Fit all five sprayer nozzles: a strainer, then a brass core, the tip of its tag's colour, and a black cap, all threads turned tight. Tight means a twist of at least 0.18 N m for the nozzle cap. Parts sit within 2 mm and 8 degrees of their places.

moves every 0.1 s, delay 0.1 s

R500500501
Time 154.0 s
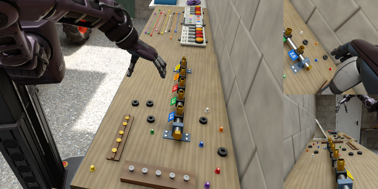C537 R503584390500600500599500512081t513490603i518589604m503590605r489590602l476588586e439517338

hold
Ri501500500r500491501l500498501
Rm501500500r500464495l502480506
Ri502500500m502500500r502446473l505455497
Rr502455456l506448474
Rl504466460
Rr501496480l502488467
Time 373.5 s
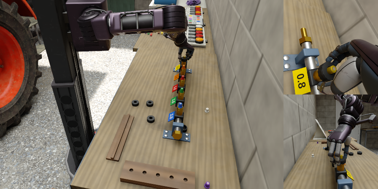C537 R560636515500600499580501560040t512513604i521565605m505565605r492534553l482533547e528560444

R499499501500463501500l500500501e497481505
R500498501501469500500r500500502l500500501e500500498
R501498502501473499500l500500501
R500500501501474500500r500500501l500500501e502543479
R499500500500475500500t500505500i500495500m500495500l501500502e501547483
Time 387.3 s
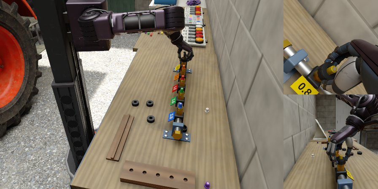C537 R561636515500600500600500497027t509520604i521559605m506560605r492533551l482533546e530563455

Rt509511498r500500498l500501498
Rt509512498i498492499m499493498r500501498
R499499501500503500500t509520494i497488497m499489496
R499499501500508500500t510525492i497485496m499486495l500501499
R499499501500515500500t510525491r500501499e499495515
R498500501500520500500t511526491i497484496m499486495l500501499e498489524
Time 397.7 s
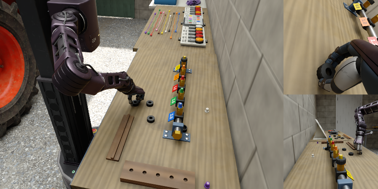C537 R493660450500600500568500573028t513519604i520559605m505560605r492534551l482534546e450582382

R508483507
R519476513500498500500r500501498l500500498
R528473520500497500500
R536471525500497500500e540476517
R539471527500497500500
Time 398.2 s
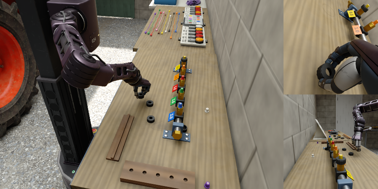C537 R502650455500600500566500575028t513519604i520559605m505560605r492535548l482534543e457577384

R540471528500497500500
R540471528500497500500i500496499r500501499l500501500
R541472529500497499500
R541473529500497499500
R541474529500497499500
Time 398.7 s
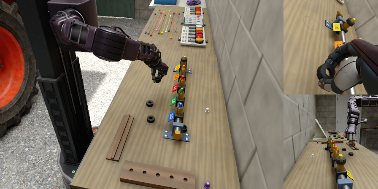C537 R522636468500600500562500578028t513519604i520559605m505560605r492535547l482535543e477563397

R541474529500497500500
R541475529500497500500
R541477529500497500500
R540480529500497500500
R537484527500497499500
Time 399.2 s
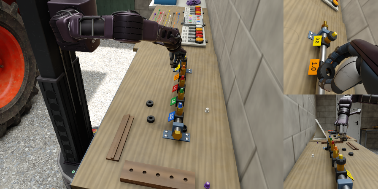C537 R543624482500600500558500582028t513519604i520559605m506560605r492535547l482535543e490557413

R530490522500498499500
R521495516500498499500
R511499509
hold
hold
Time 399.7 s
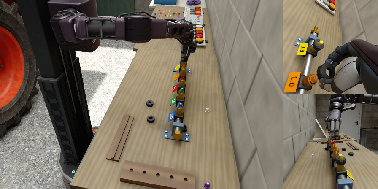C537 R555620490500600500555500584028t513519604i520559605m506560605r492535547l482535543e497562425

hold
hold
R499507501
R499515501
R499520501e502507503
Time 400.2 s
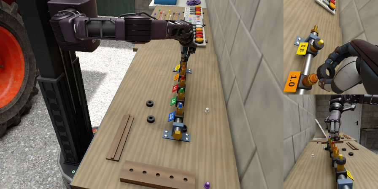C537 R555622490500600500555500584028t513519604i520559605m506560605r492535547l482535543e497562425

R500519501e503508504
R499518501
R498518501
R499515501
R499510501
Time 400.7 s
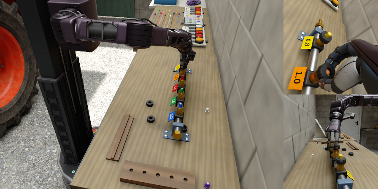C537 R555632490500600500555500584028t513519604i520559605m506560605r492535547l482535543e498567426

R499506501
R499503501
hold
R499500501
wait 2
R499500501499512500500t500511498i499495499m500493498r499501500e502478508
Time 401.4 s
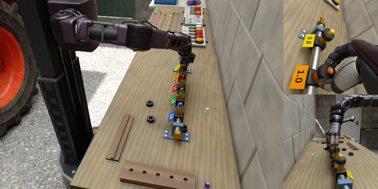C537 R555634490500600500555500584028t513519604i520559605m506560605r492535547l482535543e498569426

R499501501499524500500t500512498
R499500501500531501500e501468514
R498501501500535501500e500493504
R499501501500540501500t502512497e502514500
R500500500500545499500
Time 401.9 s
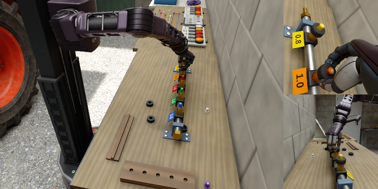C537 R555634490499600499582501558027t511520604i520559605m506560605r491536547l482535543e499559430

R500500501500550499500
R499500501500553499500
R499500501500554500500e509505537
R499501501500554500500e508499546
R499500501500554500500e506500549
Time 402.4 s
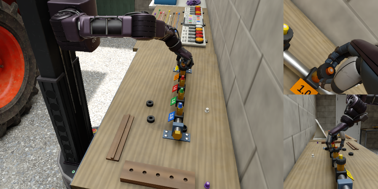C537 R555634490500600500597500478027t512519604i520559605m506560605r491536547l481535543e502565439

R499501501500554501500e502494556
R498502500500554501500e497488565
R499500500499547500500t501508499i499496500m499495499e492488563
R499500501499527499500t500502500i500499500m500499500
R499500501500501500500t499499500i500502500m500502500
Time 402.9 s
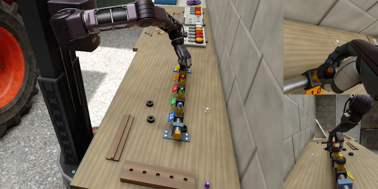C537 R555634490500600500543500410028t513519604i520559605m506559605r491536547l481535543e503561467

R499501499501472501500t500496500i500504500m501504500e504494472
R499501500501452501500t500495500i500504500m500504500e506498447
R499500500501443500500e504504435
R499499501501441499500m500502500r500500501l500500501e500506439
R499500501501441499500i500501500m500501500r500500503l500500503e496511442
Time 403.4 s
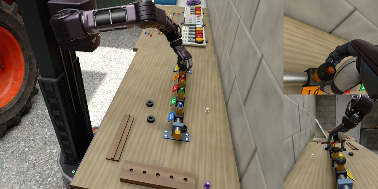C537 R555635490499600500578500437037t512515605i520563605m506564605r491536547l481535543e503560454

R499500501501441500500r500499504l500499503e492515444
R499500501500441500500r500498506l501498505
R500500500500443500500i500501500l501498503e491499469
R499500501501451500500l501499502
R500499501501460499500r500500502l500500501
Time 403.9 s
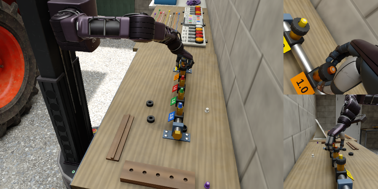C537 R555635490499600499595501532039t512514605i520564605m506565605r491534553l482533548e500564431

R500499501501465499500t500505500i500495500m500495500l500500502
R501499500501476499500
R500499501501488500500t500505500i500495500m500495500
R499499501500495500500t500505500i500495500m500495500
Rt500500499i499500500m500499500
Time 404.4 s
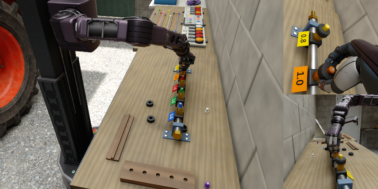C537 R555635490500600500568500573031t513517605i520561605m506561605r491534555l482533550e498566427

R499500501499511500500t500505499i499498500m500498499l501500499
R498501501499524500500t501509498i499496499m500496498r500500498l501500498e500491503
R498500501500533500500t501512498i499494499m499494498e500503500
R499500501500541500500r500500498l501500498e501518500
R500499501500551500500t503511498i499493499m500493498r500500498l501500498
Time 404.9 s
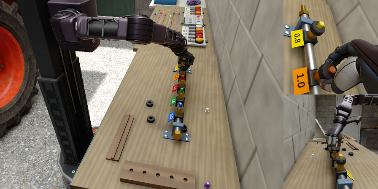C537 R555635490499600500584501555028t511519604i520560605m505560605r491534554l482533549e499565427

R500499501500558499500m500493498r500500498
R499500502500561499500t501511498i499493498r500500498l500500498
R499500501499561500500r500500498l500500498
R499500501499560500500
R499500501499560500500r500500498l500500498e503462575
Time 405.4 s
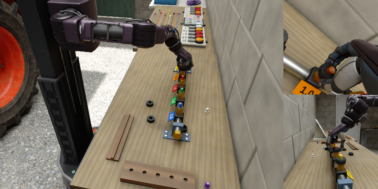C537 R555635490500600500593500463028t512519604i520559605m505559605r491534551l482533546e503573440

R498500500498561500500e496465584
R499499501499548499500t501506499i500497500m500497500e491483566
R500498501500523499500t499500500i500500501m500501500r500500501l500500501
R499499500501492500500t500498500i500502500m500502500e500494494
R499500499500465501500t501495500i500504499m500503499e505496462
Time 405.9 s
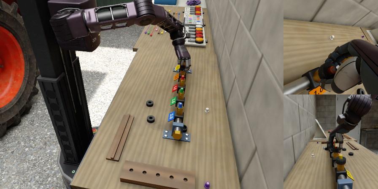C537 R555635490500600499536499407029t511519604i520560606m505560606r492534549l482533544e502561470

R498500500500448501500t501496500m500504500e506501442
R499499501501442500500e502503436
R499499501501441500500t500498500i500501500r500500502l500500501
R499499501501441500500m500501500r500500503e494512441
R498499501501442500500i500501501l500500501
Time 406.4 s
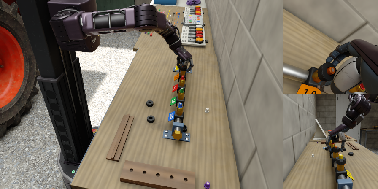C537 R555635490500600500592500460038t512514605i520564605m505564605r492534551l482533546e503561447

R499500500501442500500r500500503l501500501
R499500500500446500500l501500501
R499500501501454500500l500500501
R500499501501461500500r500500501l500500501
R501499501501468499500t500505500i500494500m500495500l500500503
